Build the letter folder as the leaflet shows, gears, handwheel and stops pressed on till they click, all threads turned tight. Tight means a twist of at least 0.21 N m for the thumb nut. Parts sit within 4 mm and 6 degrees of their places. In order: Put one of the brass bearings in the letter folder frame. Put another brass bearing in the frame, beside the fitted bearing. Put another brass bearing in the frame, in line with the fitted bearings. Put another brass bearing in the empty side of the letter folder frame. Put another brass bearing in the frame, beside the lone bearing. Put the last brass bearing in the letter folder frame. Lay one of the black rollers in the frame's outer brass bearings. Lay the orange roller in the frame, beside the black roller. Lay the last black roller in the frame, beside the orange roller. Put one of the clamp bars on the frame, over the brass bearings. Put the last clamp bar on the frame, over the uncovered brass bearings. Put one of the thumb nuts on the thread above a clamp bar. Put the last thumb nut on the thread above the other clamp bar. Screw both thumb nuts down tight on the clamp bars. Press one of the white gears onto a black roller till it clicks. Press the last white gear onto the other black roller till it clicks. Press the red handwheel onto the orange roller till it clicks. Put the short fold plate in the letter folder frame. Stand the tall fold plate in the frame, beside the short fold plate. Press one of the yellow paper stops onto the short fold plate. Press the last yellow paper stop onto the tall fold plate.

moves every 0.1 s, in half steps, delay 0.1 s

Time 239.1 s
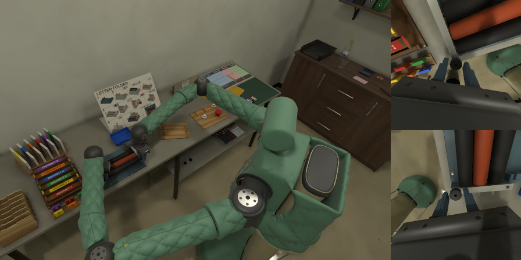C547 R447795462500600499414501552035e535723552 L400794423500600499595500532035e446726305

R503496502501386503500 L502496501499390502500
R503496499501382503500 L503496502499388502500
R503496499499384502500 L503496499502388501500
R503498499500386500500 L503496499502388501500e495508514
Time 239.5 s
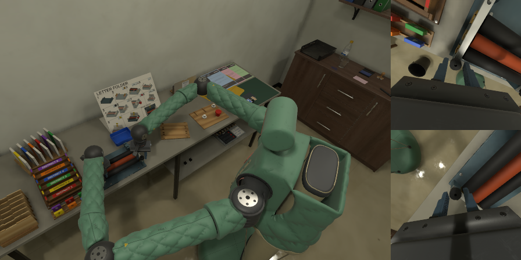C547 R447794462500600499407499463035e535722553 L400794423500600500534500594035e446727305

R502498501502386501500 L503496499499388502500
R503496499501384503500 L503496502499388502500
R503496502499384502500 L503498502500386500500
R503496502500386500500e493502493 L503496499500388500500e495506514
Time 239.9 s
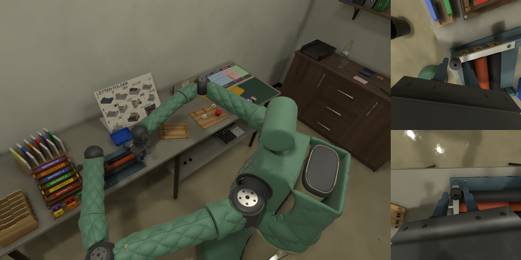C547 R447794462500600499455499411035e535721553 L400794423500600500465500594035e446728305

R503498499500386500500 L503494499500388500500
R503496499499392502500 L503494499499396502500
R503498499499430502500 L503498499499432502500
R502496501502472501500
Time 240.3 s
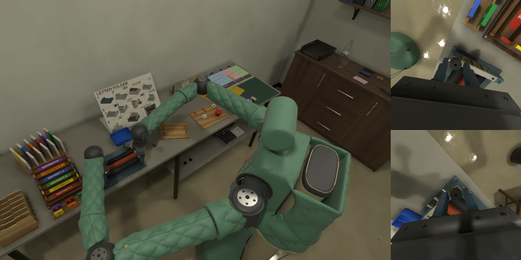C547 R447794462500600499525499403035e535721553 L400794423500600499413500549035e446728305

hold
R502496501500500500465 L503496502500500500465
hold
hold
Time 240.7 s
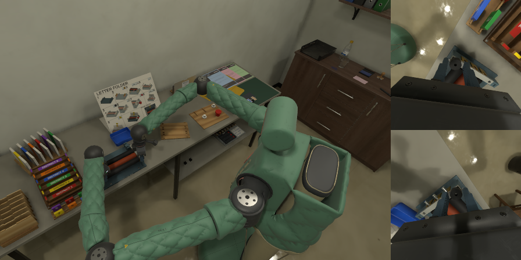C547 R447794462500600499526499403028e535721552 L401794423500600499413500549027e446728305

L500496500
R503498502500508500500 L500496500500508500500
R503498502500544500500 L500496500500546500500
R503498502500584500500 L500496500500588500500e496496509
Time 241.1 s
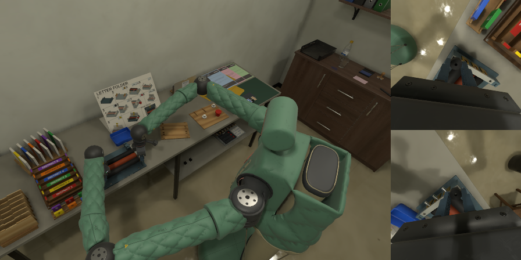C547 R447794462500600499506499400027e535721552 L401794423500600499425500566026e446728305

R503498502500606500500e495508494 L500496500500612500500
R503498502501610498500 L500496500500616500500
R503498502499612497500 L500496500500618500500
R502498501499612497500 L500496500500618500500
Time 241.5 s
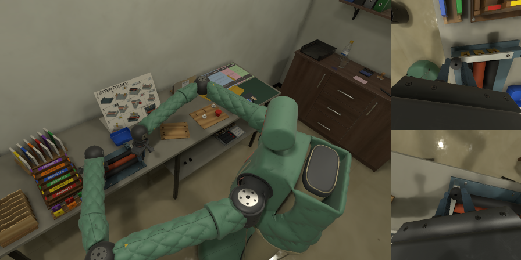C547 R447794462500600499441499419027e535721552 L401794423500600499487500599026e446726305

R502498501501608498500e495508494 L499496502500616500500
R502498501501608498500 L499496502500616500500
R502498501501612498500 L501496503500620500500
R502498501501610498500 L501496503500618500500e493498517
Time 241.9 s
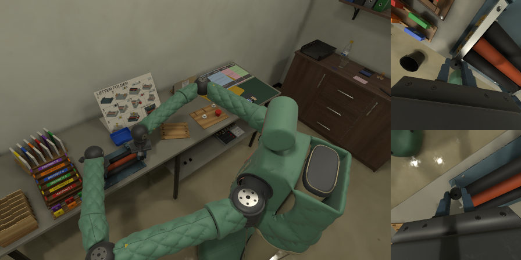C547 R447794462500600499400500494027e535722553 L401794423500600499571501570026e446727305

R502498501499610497500e493504493 L501496503500618500500
R500496500499610497500 L501496503500616500500
R500496500499612497500 L501496503500618500500
R500496500500610500500 L501496503500616500500e494496515
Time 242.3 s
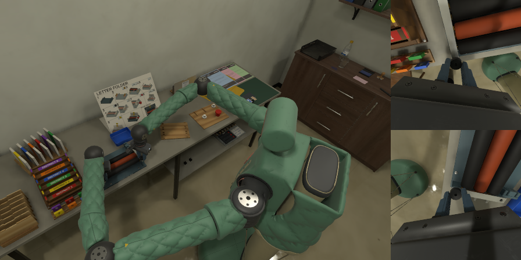C547 R448795462500600499425501566027e535722552 L400794422500600499600500495026e446726305

R500496500500610500500 L502496504501618498500
R500496500500608500500 L502496504501616498500
R499496502498608499500 L502494504501616498500
R499496502498612499500 L503494502499620497500
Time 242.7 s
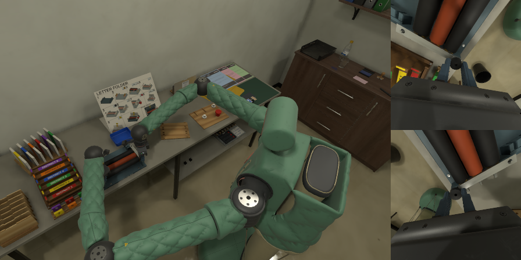C547 R448795462500600499484501599027e535723552 L400794423499600499572500431026e446725305

R499496502500610500500 L503494502499616497500e494500515
R499496502500610500500 L503494502498618499500
R499496502500612500500 L503494502500620500500
R499496502502610501500 L502494501500618500500e494502515
